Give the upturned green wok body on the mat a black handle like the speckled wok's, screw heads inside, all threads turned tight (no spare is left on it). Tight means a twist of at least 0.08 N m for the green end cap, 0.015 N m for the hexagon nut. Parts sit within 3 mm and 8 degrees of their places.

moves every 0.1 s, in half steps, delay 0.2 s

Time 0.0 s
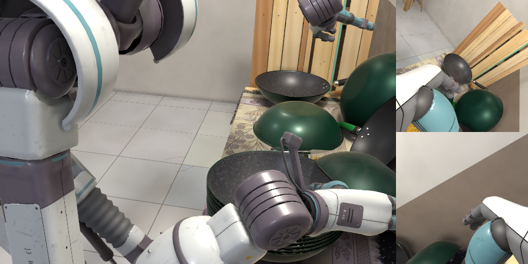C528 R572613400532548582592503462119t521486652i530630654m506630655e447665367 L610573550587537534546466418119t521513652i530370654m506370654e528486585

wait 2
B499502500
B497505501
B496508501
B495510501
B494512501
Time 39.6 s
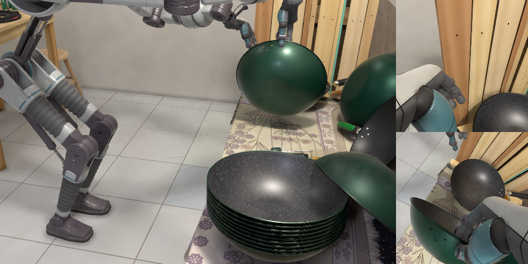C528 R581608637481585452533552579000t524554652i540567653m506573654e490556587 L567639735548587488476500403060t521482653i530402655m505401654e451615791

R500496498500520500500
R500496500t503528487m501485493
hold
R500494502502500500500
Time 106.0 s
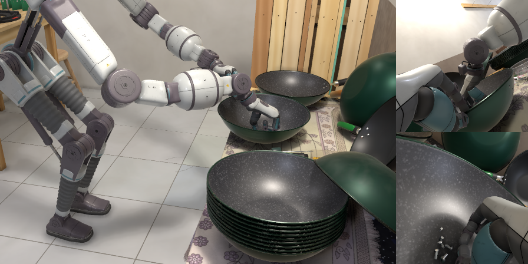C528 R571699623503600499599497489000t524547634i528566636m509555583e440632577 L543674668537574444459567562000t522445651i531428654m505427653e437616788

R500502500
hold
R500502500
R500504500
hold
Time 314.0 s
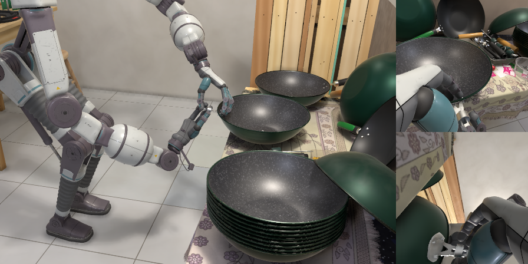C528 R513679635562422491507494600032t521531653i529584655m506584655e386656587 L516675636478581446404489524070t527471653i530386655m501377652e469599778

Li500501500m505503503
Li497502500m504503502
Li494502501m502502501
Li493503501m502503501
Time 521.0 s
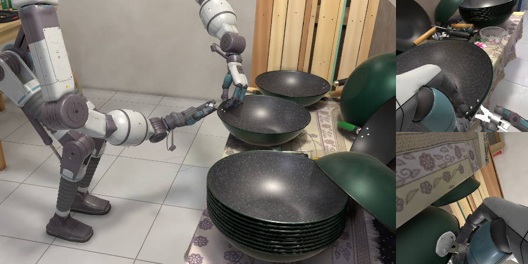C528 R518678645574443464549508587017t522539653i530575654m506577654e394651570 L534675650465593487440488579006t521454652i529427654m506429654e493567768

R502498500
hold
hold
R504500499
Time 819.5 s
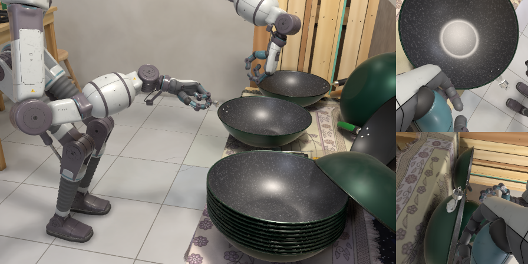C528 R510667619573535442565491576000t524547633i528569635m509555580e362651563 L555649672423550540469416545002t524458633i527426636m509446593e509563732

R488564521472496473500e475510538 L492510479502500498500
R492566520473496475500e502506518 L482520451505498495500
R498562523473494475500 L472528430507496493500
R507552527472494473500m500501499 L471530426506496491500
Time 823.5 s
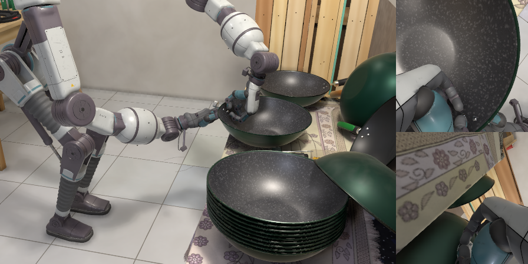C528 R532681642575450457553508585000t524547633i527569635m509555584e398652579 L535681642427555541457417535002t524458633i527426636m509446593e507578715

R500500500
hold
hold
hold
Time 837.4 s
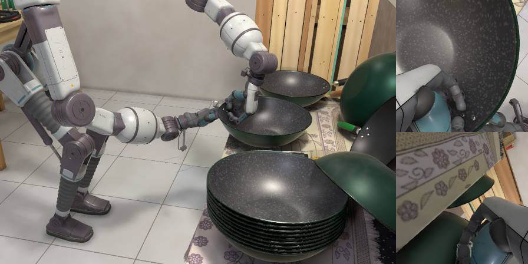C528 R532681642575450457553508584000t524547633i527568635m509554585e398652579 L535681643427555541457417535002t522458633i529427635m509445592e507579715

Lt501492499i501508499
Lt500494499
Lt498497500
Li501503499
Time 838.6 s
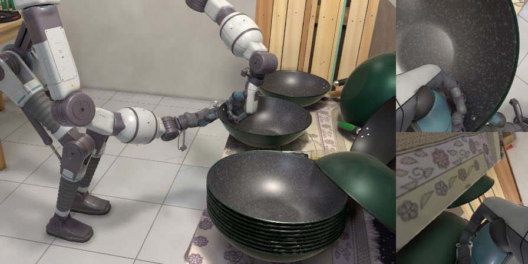C528 R532681642575450457553508584000t524547633i527568635m509554585e398652579 L535681642427555541457417535000t519448632i532436634m509445592e507578715

Lt495505501i505495501
Lt499507501i501494501
Lt506507500i495494500
Lt510507500i491494500
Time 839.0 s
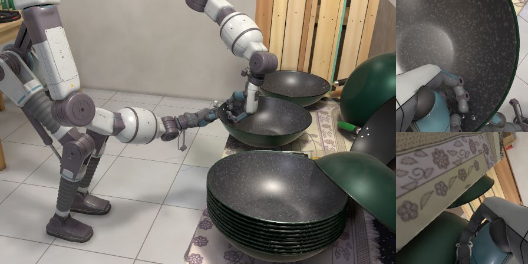C528 R532681642575450457553508584000t524547633i527568635m509554585e398652579 L535681642427555541457417535000t513453633i538432635m509445592e507578715

Lt510504500i491497500
Lt506500499i495501499
Lt503495499i498505499
Lt502492498i501507498
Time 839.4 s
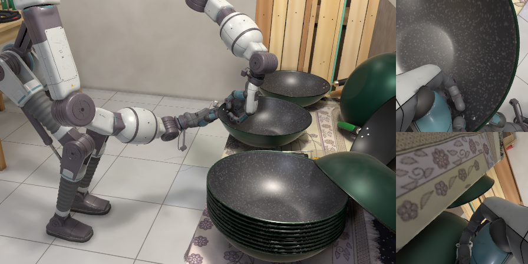C528 R532681642575450457553508584000t524547633i527568635m509554585e398652579 L535681643427555541457417535002t524459633i528427635m509445592e507578715

Lt500493499i501507499
hold
Lt498497500
Lt497497499i501502499
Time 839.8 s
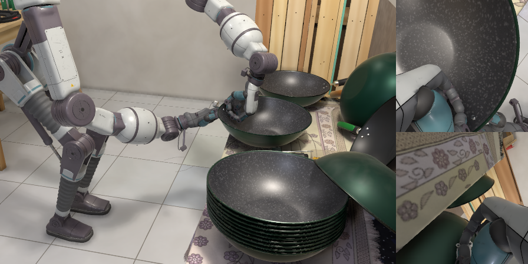C528 R532681642575450457553508584000t524547633i527568635m509554585e398652579 L535681643427555541457417535000t525452632i528434634m509445592e507578715

Lt497497499i503502499
Lt496496499i503503499
Li503504499
Lt497496500i502504499
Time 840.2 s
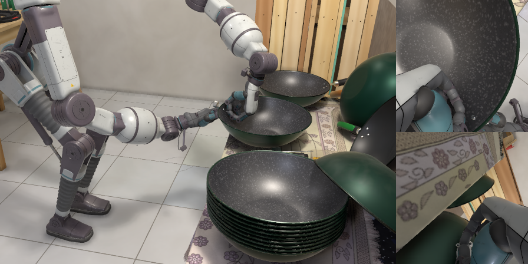C528 R532681642575450457553508584000t524547633i527568635m509554585e398652579 L535681643427555541457417535000t522450632i530435634m509445592e507578715

Lt498496500
Lt496501501i502499501
Lt494504501i504496501
Lt494505501i504495501
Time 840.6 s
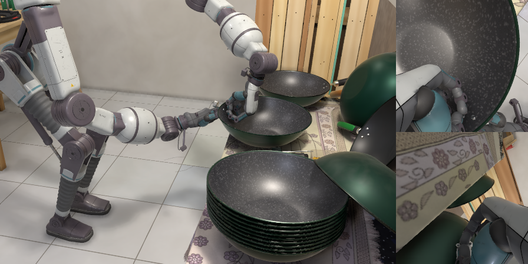C528 R532681642575450457553508584000t524547633i527568635m509554585e398652579 L535681642427555541457417535000t518447632i533437634m509445592e507578715

Lt498506500i503495500
Lt504507500i498494500
Lt509507500i492494500
Lt510505500i490495500
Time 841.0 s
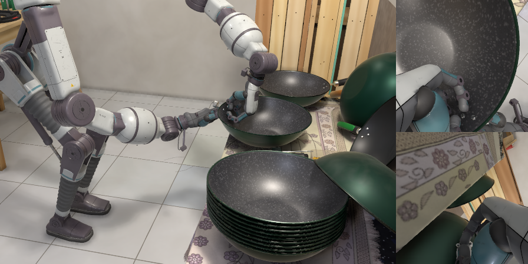C528 R532681642575450457553508584000t524547633i527568635m509554585e398652579 L535681643427555541457417535000t513453633i537432635m509445592e507578715

Lt508501500i493499500
Lt504497499i497504499
Lt502493499i500507499
Lt501492499i501508499
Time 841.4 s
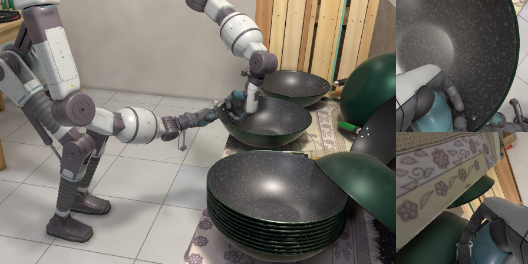C528 R532681642575450457553508584000t524547633i527568635m509554585e398652579 L535681643427555541457417535002t524458633i527427635m509445592e507578715

Lt500494499
Lt499497499i501503499
Lt497498500
Li502503499
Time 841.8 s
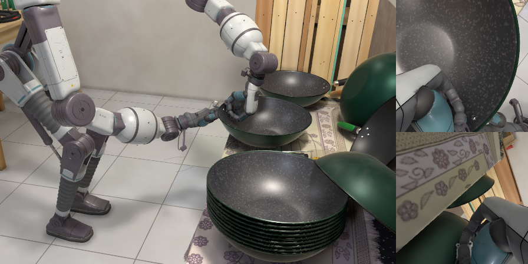C528 R532681642575450457553508584000t524547633i527568635m509554585e398652579 L535681642427555541457417535000t525451632i528434635m509445592e507578715

Lt496497500i503503499
Lt496496499i503504499
L500502500i503504499
Lt498496499i502504499
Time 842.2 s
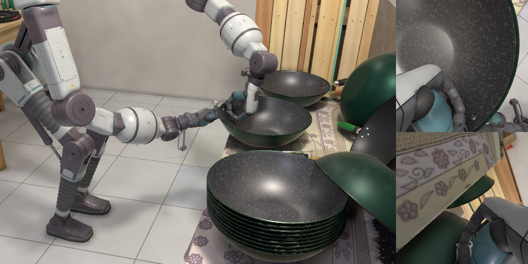C528 R532681642575450457553508584000t524547633i527568635m509554585e398652579 L535681642427555541457417535000t521450632i531435634m509445592e507578715

hold
Lt495502501i503498501
Lt493505501i504495501
Lt495506501i504494501
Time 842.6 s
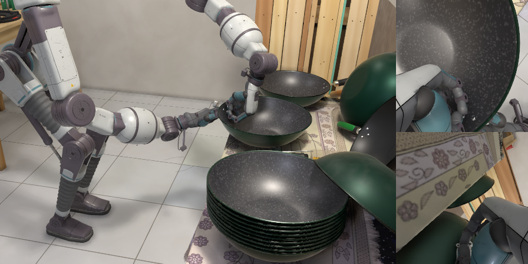C528 R532681642575450457553508585000t524547633i527568635m509554585e398652579 L535681642427555541457417535000t518447632i534437634m509445592e507579715

Lt501507501i500494501
Lt507507500i494494500
Lt510506500i490495500
Lt509503500
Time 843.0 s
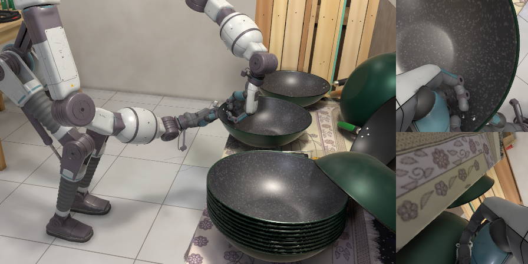C528 R532681642575450457553508584000t524547633i527568635m509554585e398652579 L535681642427555541457417535000t516455633i535430635m509445592e507579715

Lt506499500i496502500
Lt503494499i499506499
Lt501492498i500508498
Li501506498
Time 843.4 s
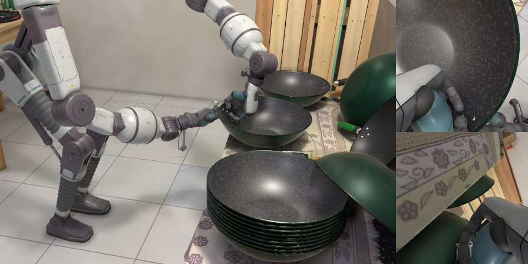C528 R532681642575450457553508584000t524547633i527568635m509554585e398652579 L535681642427555541457417535000t525456633i527429635m509445592e507579715

Lt499496499
Lt498497500
Lt497497500i502502500
Lt497496500
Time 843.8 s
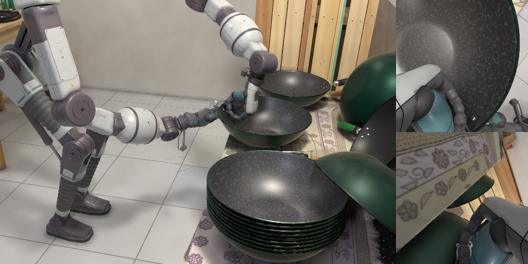C528 R532681642575450457553508584000t524547633i527568635m509554585e398652579 L535681643427555541457417535000t525452632i528434634m509445592e507579715

Lt496496499i503503499
Lt497496499i503504499
Lt497496499
Li501504499
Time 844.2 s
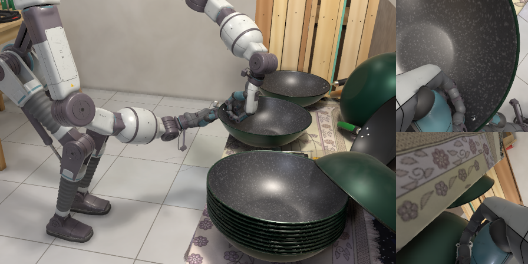C528 R532681642575450457553508584000t524547633i527568635m509554585e398652579 L535681642427555541457417535000t521449632i531435634m509445592e507579715

Lt496502501i503499501
Lt494504501i504496501
Lt494505501i504495501
Lt498506501i501494501
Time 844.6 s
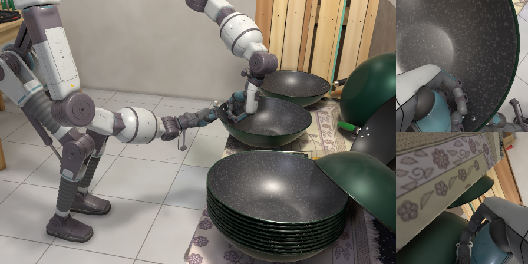C528 R532681642575450457553508585000t524547633i527568635m509554585e398652579 L535681642427555541457417535000t517448632i534437634m509445592e507579715

Lt504507500i496494500
Lt510507500i492494500
Lt511505500i491496500
Lt507501500i494500500
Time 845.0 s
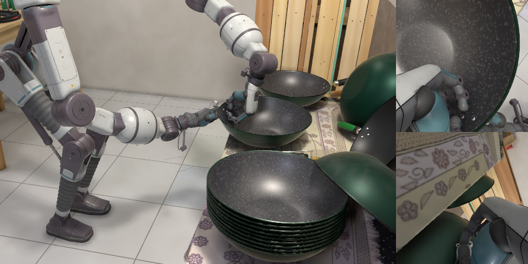C528 R532681642575450457553508584000t524547633i527568635m509554585e398652579 L535681643427555541457417535000t518457633i533428635m509445592e507579715

Lt504496499i498504499
Lt501492499i500507499
Lt500492499i501507499
Li501505499
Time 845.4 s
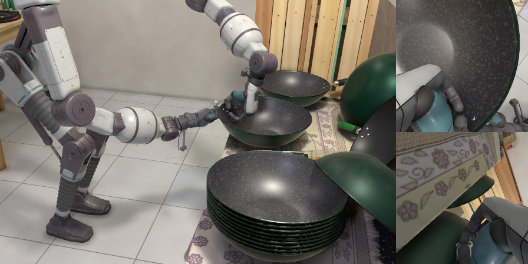C528 R532681642575450457553508584000t524547633i527568635m509554585e398652579 L535681642427555541457417535000t525456632i527429635m509445592e507579715

Lt499497500
Lt498498500i502503499
Lt497498499
Lt496497499i503503499
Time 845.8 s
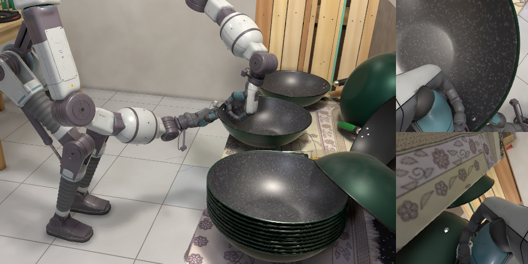C528 R532681642575450457553508584000t524548633i528567634m509554585e398652579 L535681642427555541457417535000t524451632i528434634m509445592e507579715

Lt496496499i502504499
Li502504499
Lt498496500i501504499
Lt497501501i503500500
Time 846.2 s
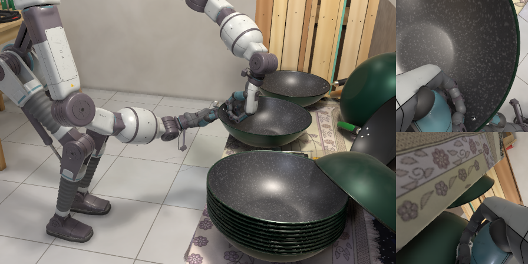C528 R532681642575450457553508584000t524548633i528567634m509554585e398652579 L535681642427555541457417535000t520449632i532435634m509445592e507579715

Lt494503501i504498501
Lt494505501i505496501
Lt497506501i503496501
Lt502507501i498495500
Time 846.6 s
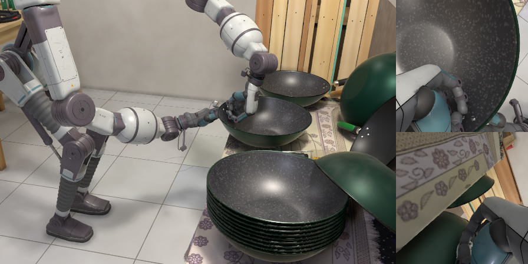C528 R532681642575450457553508584000t524548633i528567634m509554585e398652579 L535681642427555541457417535000t514450633i536434635m509445592e507579715

Lt508507500i493494500
Lt510506500i490495500
Lt509503500i493498500
Lt505498499i496503499
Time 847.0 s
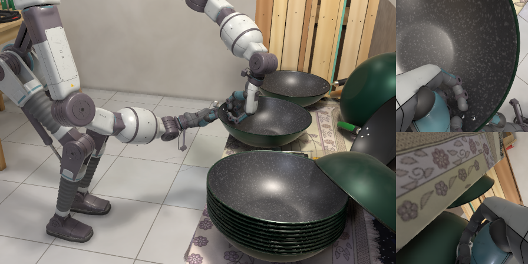C528 R532681642575450457553508584000t524548633i528567634m509554585e398652579 L535681642427555541457417535001t520458633i531427635m509445592e507579715

Lt503493499i500506499
Lt501492498i501508498
Lt499494499
hold
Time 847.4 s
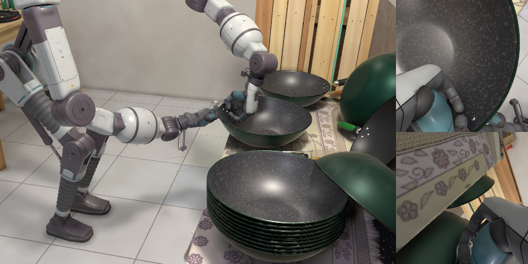C528 R532681642575450457553508584000t524548633i528567634m509554585e398652579 L535681642427555541457417535000t526454632i528432634m509445592e507579715

Lt498497500
Lt497497499i502502499
Lt497497499i503503499
Lt496496499
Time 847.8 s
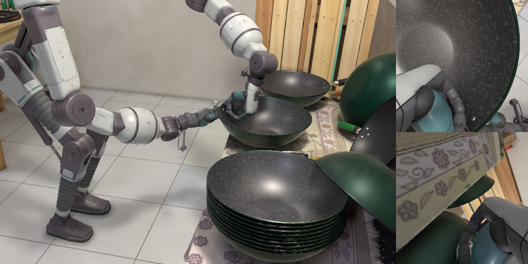C528 R532681642575450457553508584000t524548633i528567634m509554585e398652579 L535681642427555541457417535000t524451632i529434634m509445592e507579715

Lt497496500i503504500
Lt498496500
Lt498496499i501504499
Lt496502501i503498501
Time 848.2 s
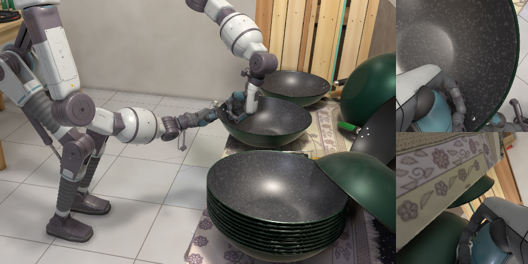C528 R532681642575450457553508585000t524548633i528567634m509554585e398652579 L535681642427555541457417535000t519448632i533437634m509445592e507579715

Lt493505501i504495501
Lt495506501
Lt499507500i500494500
L498500500t506507500i495494500
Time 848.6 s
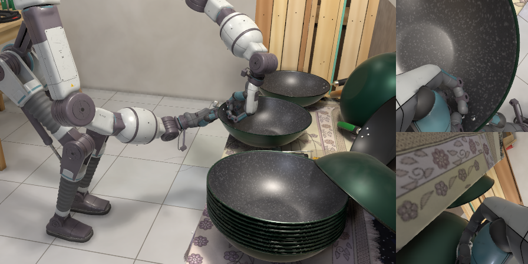C528 R532681642575450457553508584000t524548633i528567634m509554585e398652579 L535681642427555541457417535000t513451633i537433635m509445592e507579715

Lt510506500i491494500
Lt510504500i492497500
Lt506500500i495501500
Lt503495499i499505499
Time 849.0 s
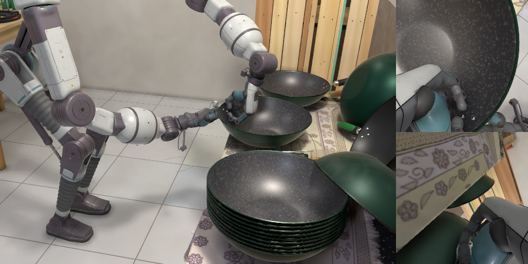C528 R532681642575450457553508584000t524548633i528567634m509554585e398652579 L535681642427555541457417535002t521458633i530427635m509445592e507579715

Lt502492499i501508499
Lt500493499i501507498
hold
Lt498498500
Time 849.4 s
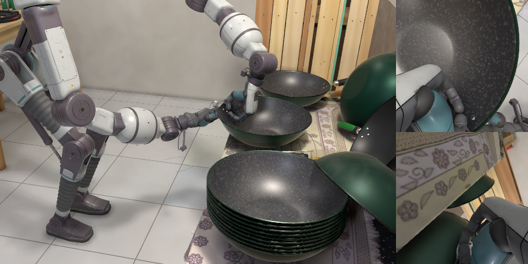C528 R532681642575450457553508584000t524548633i528567634m509554585e398652579 L535681642427555541457417535000t526453632i528433634m509445592e507579715

Lt497498499i501502499
Lt497497499i503503499
Lt496497499
Lt497496500i503504499
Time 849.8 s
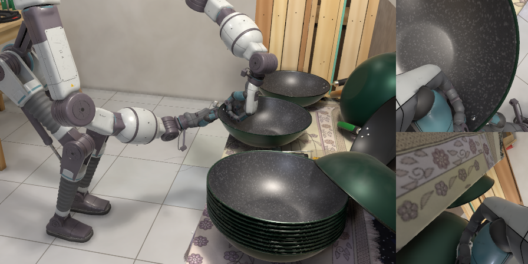C528 R532681642575450457553508584000t524548633i528567634m509554585e398652579 L535681642427555541457417535000t523451632i528434634m509445592e507579715

Lt497496500i502504500
Lt498496500
Lt496501501i503499501
Lt495504501i505497501
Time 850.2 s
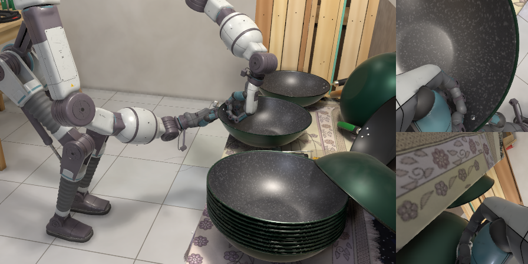C528 R532681642575450457553508585000t524548633i528567634m509554585e398652579 L535681642427555541457417535000t519448632i533436634m509445592e507579715

Lt494505501i505495501
Lt497506500i502495500
Lt503507500i497494500
Lt509507500i492494500
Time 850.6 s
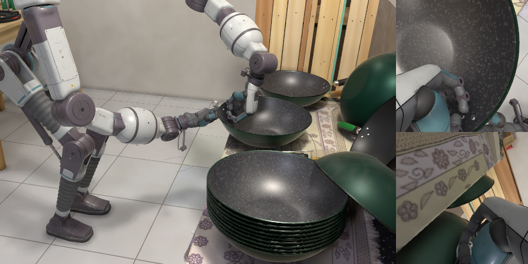C528 R532681642575450457553508584000t524548633i528567634m509554585e398652579 L535681642427555541457417535000t514451633i538433635m509445592e507579715

Lt511506500i490495500
Lt508502500i493499500
Lt504497499i497504499
Lt502493499i500507499
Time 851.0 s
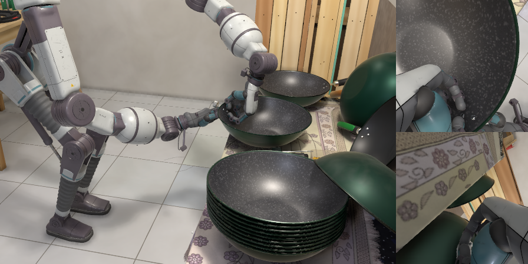C528 R532681642575450457553508584000t524548633i528567634m509554585e398652579 L535681643427555541457417535003t523459633i529427635m509445592e507579715

Lt501492499i501508499
Lt499494500i501505499
Lt498497500i501503499
Lt497498500
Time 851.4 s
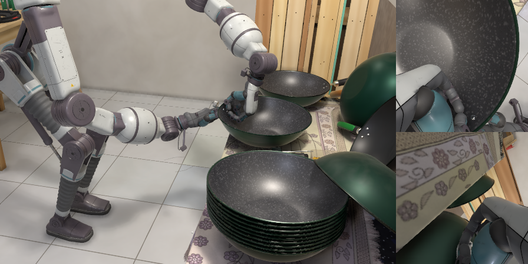C528 R532681642575450457553508584000t524548633i528567634m509554585e398652579 L535681642427555541457417535000t526452632i528433635m509445592e507579715

Lt497498499i502503498
Lt497497499i503504499
Lt496496499i503504499
Li503504499
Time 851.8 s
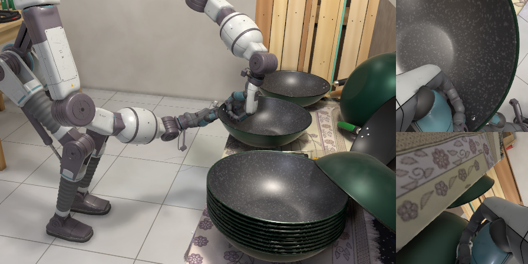C528 R532681642575450457553508584000t524548633i528567634m509554585e398652579 L535681642427555541457417535000t522450632i530434634m509445592e507579715

Lt498496500i502504499
Lt499497500i501504499
Lt495503501i503498501
Lt493506501i504496501
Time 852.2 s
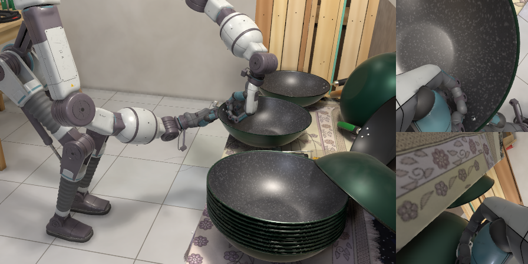C528 R532681642575450457553508585000t524548633i528567634m509554585e398652579 L535681642427555541457417535000t519447632i534437634m509445592e507579715

Lt495507501i504495501
Lt501507501i500494500
Lt507507500i494494500
Lt511506500i490495500
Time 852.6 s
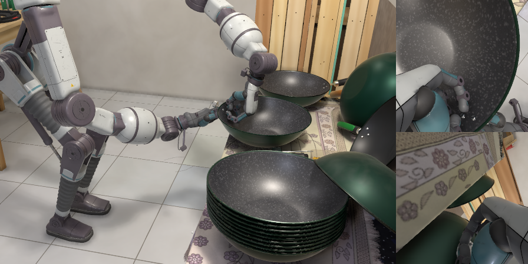C528 R532681642575450457553508584000t524548633i528567634m509554585e398652579 L535681643427555541457417535000t513453633i538432635m509445592e507579715

Lt509503500i491498500
Lt505498499i495502499
Lt502494499i499506499
Lt501492499i501507499
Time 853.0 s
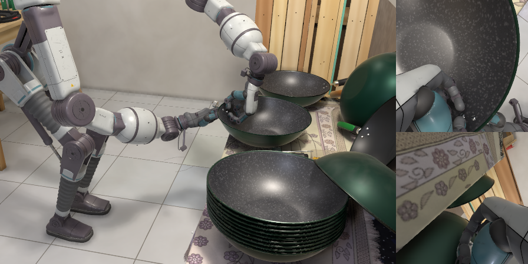C528 R532681642575450457553508584000t524548633i528567634m509554585e398652579 L535681643427555541457417535002t524458633i527428635m509445592e507579715

Lt500494499i501506499
hold
Lt499498499
Lt498498499i502502499
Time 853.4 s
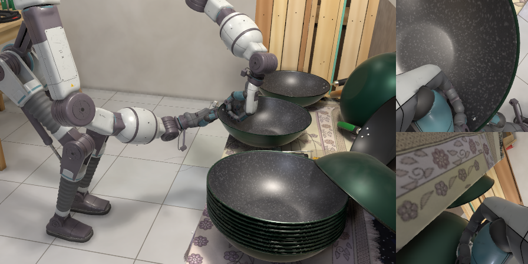C528 R532681642575450457553508584000t524548633i528567634m509554585e398652579 L535681643427555541457417535000t525452632i528434634m509445592e507579715

Lt497497499i502503499
Lt497497500i503503499
Lt497497500i502503499
Lt498497500i502503499
